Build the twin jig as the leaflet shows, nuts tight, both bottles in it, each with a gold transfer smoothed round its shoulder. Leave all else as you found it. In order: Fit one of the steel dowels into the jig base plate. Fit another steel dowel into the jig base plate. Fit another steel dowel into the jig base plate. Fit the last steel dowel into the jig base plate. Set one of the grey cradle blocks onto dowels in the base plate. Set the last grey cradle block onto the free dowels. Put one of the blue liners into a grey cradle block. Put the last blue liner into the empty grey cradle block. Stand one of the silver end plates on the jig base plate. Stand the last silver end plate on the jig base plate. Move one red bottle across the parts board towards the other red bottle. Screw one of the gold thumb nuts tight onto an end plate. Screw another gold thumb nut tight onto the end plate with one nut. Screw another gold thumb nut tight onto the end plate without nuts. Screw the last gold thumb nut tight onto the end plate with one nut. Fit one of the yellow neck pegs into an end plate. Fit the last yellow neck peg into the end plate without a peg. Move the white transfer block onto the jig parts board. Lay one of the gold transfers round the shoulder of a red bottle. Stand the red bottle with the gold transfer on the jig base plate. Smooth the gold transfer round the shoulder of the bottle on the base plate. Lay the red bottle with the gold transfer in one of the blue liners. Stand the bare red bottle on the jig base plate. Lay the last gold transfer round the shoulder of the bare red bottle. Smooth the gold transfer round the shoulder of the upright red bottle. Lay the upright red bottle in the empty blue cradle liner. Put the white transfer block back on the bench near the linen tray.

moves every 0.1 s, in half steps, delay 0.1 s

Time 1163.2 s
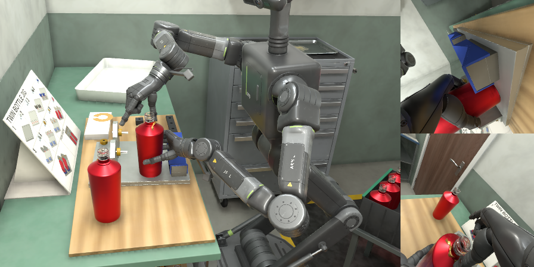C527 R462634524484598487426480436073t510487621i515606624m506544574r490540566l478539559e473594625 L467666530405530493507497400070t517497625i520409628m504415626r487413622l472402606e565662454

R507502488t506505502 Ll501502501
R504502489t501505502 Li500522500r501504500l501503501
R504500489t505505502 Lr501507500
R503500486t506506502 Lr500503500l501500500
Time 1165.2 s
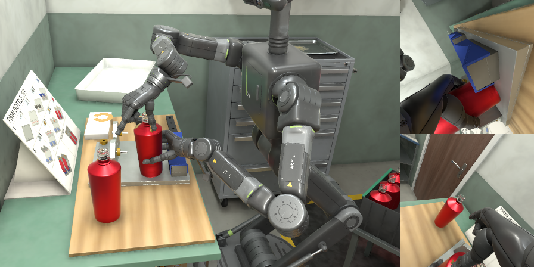C527 R460636512485598487426480436078t517482619i515606624m506544574r490540566l478539559e474595613 L467666530405530493506498400070t516497625i520409628m504414626r488412622l472402605e565662454

R494508494t502510504
Rt498506502 Li500527500r500496500l500503501
R499498504t500503501
R501488504t498502500
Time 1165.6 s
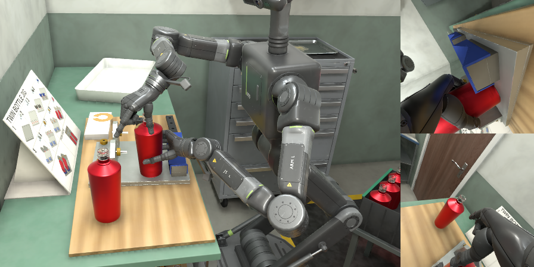C527 R460637511485598487426480436069t520491623i515606624m506544574r490540566l478539559e474596612 L467666530405530493507497400070t516497625i521410628m504415626r487411622l472402605e565663454

R499482502t499500500e503488499 Li500523500r500507499
R502484501t500497500e503488499
Rt498496500e501492503 Li500522500r500503500l499502501
Rt499497500 Lm500521494r500496500
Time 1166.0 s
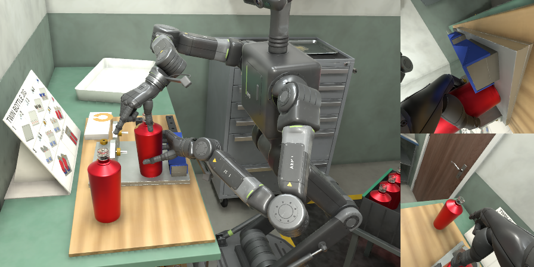C527 R460634510484598487426479436071t519489623i515606624m506544574r490540566l478539559e474594612 L467666530405530493507497400070t516497625i521411628m504415626r487414621l472402606e565662454

hold
Rt500499500
Rt498500500 Lr500505500l500502501
R502490501t497500500 Lr501508500
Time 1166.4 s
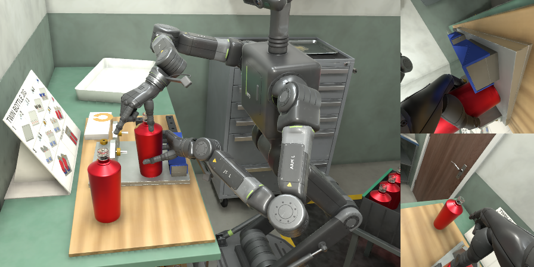C527 R460634511484598487426479436072t517488623i515606624m506544574r490540566l478539559e474594612 L467666530405530493507497400069t516497625i521411628m504415626r487411621l472401605e565663454

R503478499t498500500 Lr500503500l500501501
R503462499 Lr500497500
R502450501
R501444503
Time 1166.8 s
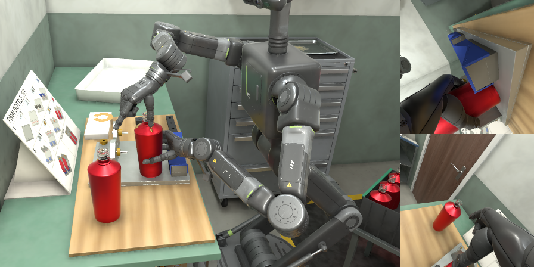C527 R460628510484598487426479436072t515488623i515606624m506544574r490540566l478539559e475591611 L467666530405530493507497400069t515497625i521410628m504414626r487411622l472400605e565663454

R499442508 Lr500505500l499502501
R489460524 Lr500508500
R474480542e495494537 Lr500502500
R467494550e495500549 Lr500497500
